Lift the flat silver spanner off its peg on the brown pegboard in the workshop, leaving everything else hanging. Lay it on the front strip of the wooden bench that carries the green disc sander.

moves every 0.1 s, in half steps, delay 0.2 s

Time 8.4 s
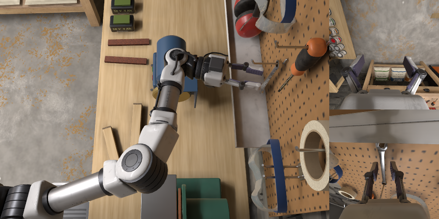C570 R554702343597496476524500597032e478691281 L270774414500600500400500500096e270683343

R507498491500498500500
hold
hold
R496496496502500500468
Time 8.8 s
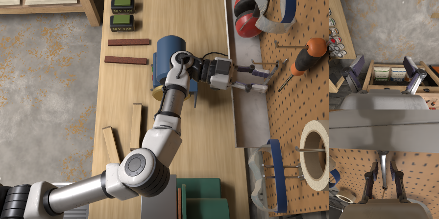C570 R557702342597497477523500597032e480694279 L270774414500600500400500500096e270683343

hold
hold
hold
hold
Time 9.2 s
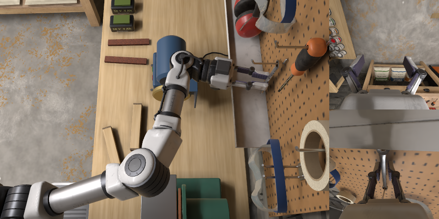C570 R557702342597497477523500597014e480694279 L270774414500600500400500500096e270683343

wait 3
R495496492
R495496490
hold
R495496492
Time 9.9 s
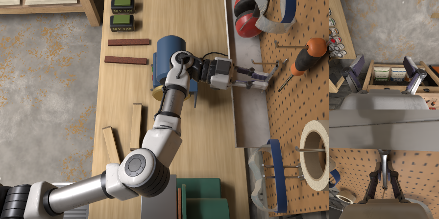C570 R557702342597497477523500597013e480694279 L270774414500600500400500500096e270683343

R495496494
hold
R496496496
R488492497502500504500
R478488498503502508500
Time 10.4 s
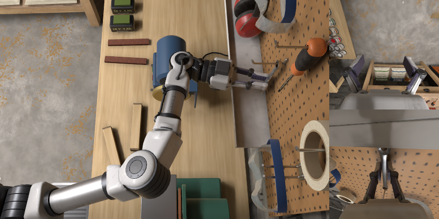C570 R557702341597497477523500597013e480694278 L270774414500600500400500500096e270683343

R464486499505504514500
R456486502508506517500
R448484505508508523500
R444486505508508527500
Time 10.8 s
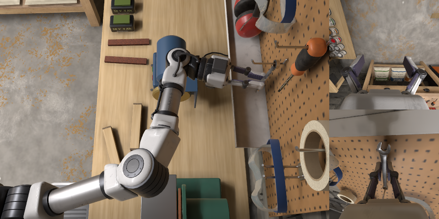C570 R553701342597503476524499597013e479691278 L270774414500600500400500500096e270683343

R442486505508506527500
R446486503508504525500
R452486502508504525500
R456484502508504527500
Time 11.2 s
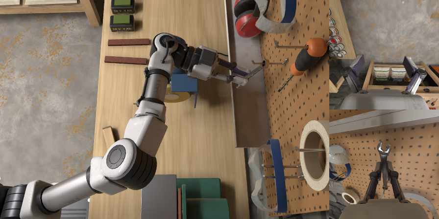C570 R542698344594522472529498596013e472680282 L270775414500600500400500500096e270683343

R460482502507504530500
R464480501505502530500
R470476499504500528500
R474474496502500526500
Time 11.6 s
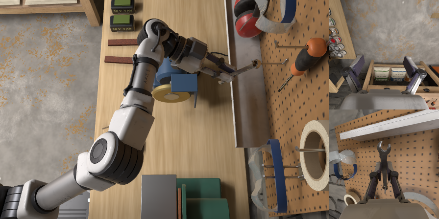C570 R533696345586541471532499595013e465671283 L270774414500600500400500500096e270683343

R478476496502498522500
R480476496504498518500
R484474495503498512500
R484474497501500508500
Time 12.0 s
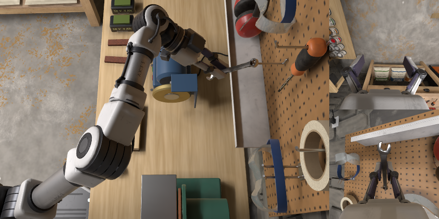C570 R528691345577558473531503595013e461666285 L270774414500600500400500500096e270683343

R484474497500500504500
R484472497502500502500
R486474495
R488476495500500502500
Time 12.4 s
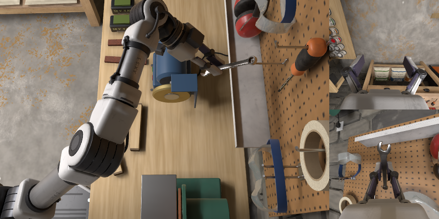C570 R525686345573563474531504595013e457663286 L270774414500600500400500500096e270683343

R492484495
hold
hold
hold
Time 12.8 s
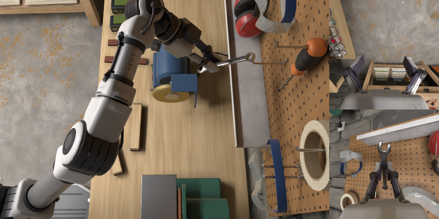C570 R523682345572565474530504595013e455662286 L270774414500600500400500500096e270683343

hold
R482500502496496502500
R465504509493494507500
R445514519489490511500
R432528528485488513500
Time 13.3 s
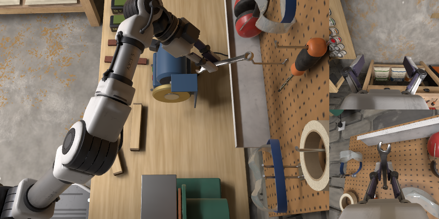C570 R521683346572565474529506596013e455661286 L270774414500600500400500500096e270683343

R423544537483482516500
R417556541484476520500
R419566539486472521500
R421572533488470521500
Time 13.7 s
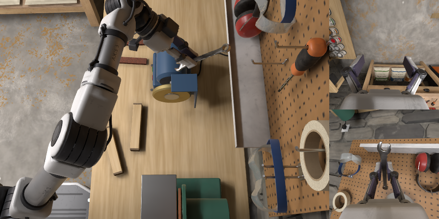C570 R507690353568569474517519597013e450659290 L270775414500600500400500500096e270683343

R424576529488470521500
R424578529490468521500
R426580529492466521500
R428582526492466521500
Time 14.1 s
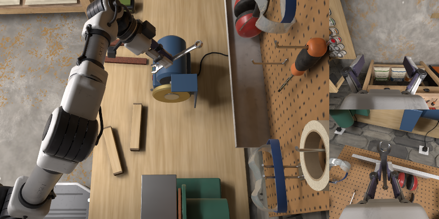C570 R491706361563575481493530595013e446657292 L270774414500600500400500500096e270683343

R428584524492466521500
R430584522492466521500
R431584520494466521500
R431586520494466521500
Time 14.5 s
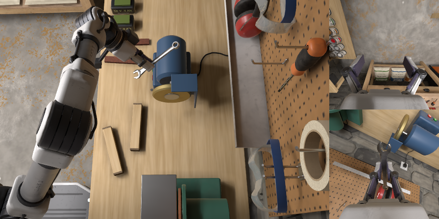C570 R476723367555583490466534588013e443656295 L270774414500600500400500500096e270683343

R431586520494466521500
R431588518494466521500
R433588518496466520500
R435590516496466520500
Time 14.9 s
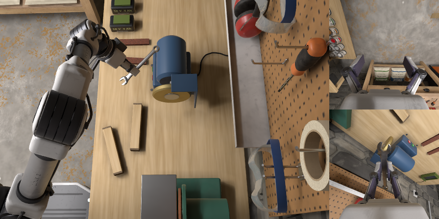C570 R462742372545589497441532575013e440657301 L270774414500600500400500500096e270683343

R437592516496466520500
R441594515496464520500
R443598513496464520500
R447598511496466520500
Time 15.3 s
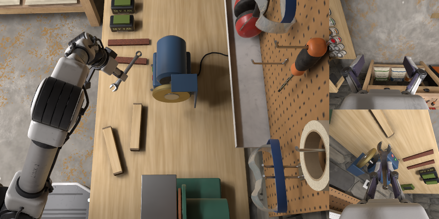C570 R449762376532595503421525556013e437660310 L270774414500600500400500500096e270683343

R449600511498466520500
R451602508498466518500
R456602506498466518500
R460604505500466518500
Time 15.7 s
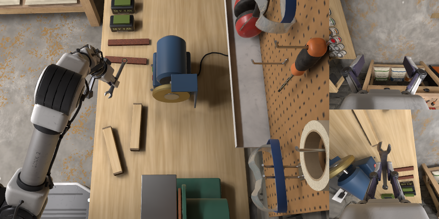C570 R439783379518598505407515534013e434668322 L270774414500600500400500500096e270683343

R466606503501466516500
R472606500501466514500
R480598498503474512500
R488586497503484508500
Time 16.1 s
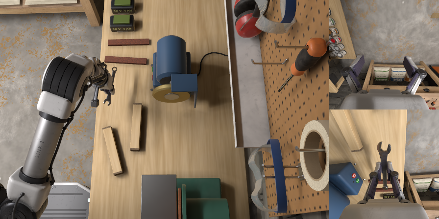C570 R431806380506600506401505510013e431681334 L270774414500600500400500500096e270683343

R496568496502492504500
R500550496
R500534496
R498520496
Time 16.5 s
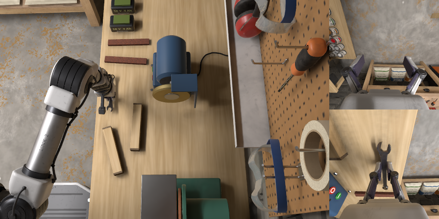C570 R429823380500600507400500500013e430696342 L270774414500600500400500500096e270683343

R498508496
hold
hold
R500502496500500500513
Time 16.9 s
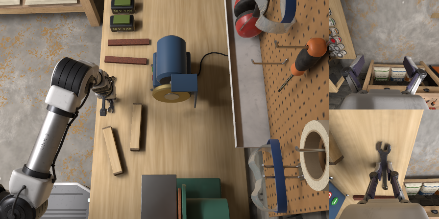C570 R429826380500600508400500500013e429700344 L270774414500600500400500500096e270683343

R500500496500500500525
hold
hold
hold
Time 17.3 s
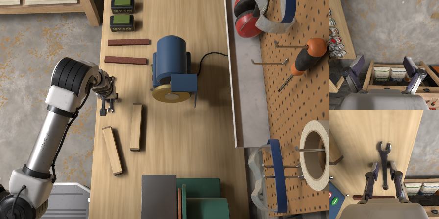C570 R429826380500600508400500500038e429700344 L270775414500600500400500500096e270683343

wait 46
R498496496
R500484496
R500468496
R500448496
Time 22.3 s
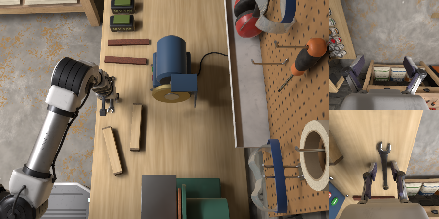C570 R429826380500600508400500500038e429700344 L270775414500600500400500500096e270683343

R498432496500500500506
R497420494
R498414496
R500422496
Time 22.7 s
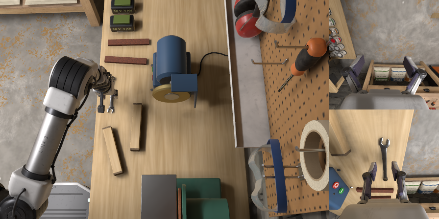C570 R429815380500600508400500499044e431692340 L270774414500600500400500500096e270683343

R500434496
R500452496
R500468498
R500484498
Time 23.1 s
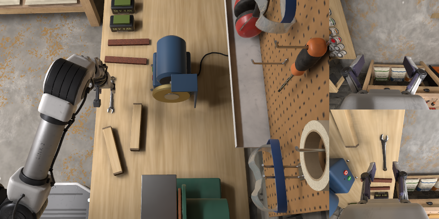C570 R429799380500600508400500499044e433680332 L270774414500600500400500500096e270683343

hold
hold
R498498496
hold
